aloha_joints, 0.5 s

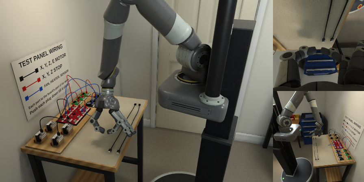R joints -52 40 -29 133 -83 -52 -48, 358 268 74, -16 40 -90, -97 -22 7, 11, tips 0 -19 158, 30 124 158, 0 16 160, -30 125 157. Torso joints 844. Base. Camera -155 898 694, 43 -78 -45, -88 -48 -1
[-0.911, 0.702, -0.513, 2.316, -1.449, -0.900, -0.833, 0.07, 0.000, -0.019, 0.158, 0.030, 0.124, 0.158, 0.000, 0.016, 0.160, -0.030, 0.125, 0.157, 0.844, 0.000, 0.000, 0.000]

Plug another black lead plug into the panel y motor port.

[-0.854, 0.786, -0.394, 2.358, -1.203, -0.937, -1.051, 0.07, 0.000, -0.018, 0.158, 0.030, 0.125, 0.157, 0.000, 0.017, 0.160, -0.030, 0.124, 0.158, 0.844, 0.000, 0.000, 0.000]
